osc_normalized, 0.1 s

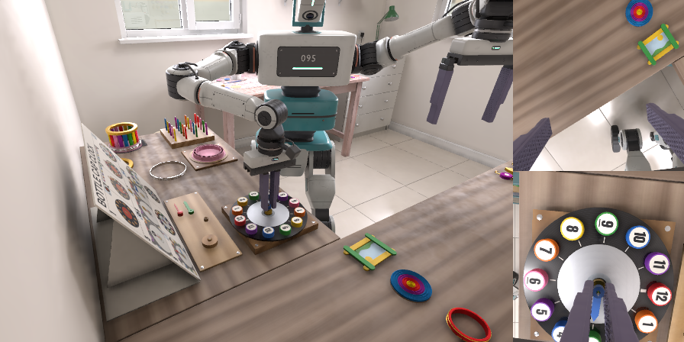R 505 -138 56, 0 0 -100, 44 -90 0, 15. L 520 301 316, 0 0 -100, 9 -100 0, 128. Base. Camera 1171 -182 537, -87 1 -49, 1 100 1

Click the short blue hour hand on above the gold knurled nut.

[0.001, 0.001, -0.014, 0.000, 0.000, 0.000, 0.88, 0.000, 0.000, 0.000, 0.000, 0.000, 0.000, -1.00, 0.000, 0.000, 0.000]
